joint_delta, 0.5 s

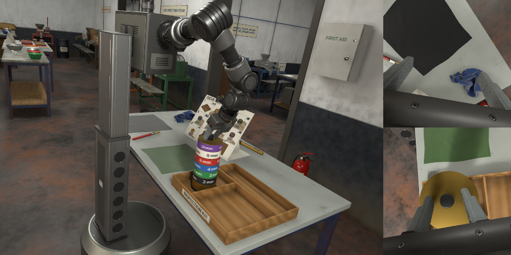R joints 58 117 -108 114 -45 26 -8, 86 -538 253, 0 50 -87, 100 0 0, 48. L joints 111 65 -122 144 -75 -5 105, 320 380 323, 0 -1 -100, 87 50 0, 110. Torso joints 934. Base. Camera -649 -1288 654, 60 72 -34, 79 -60 12

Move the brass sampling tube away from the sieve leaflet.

R474521655508398557533500 L497496500497502498501500 T501 B500500500
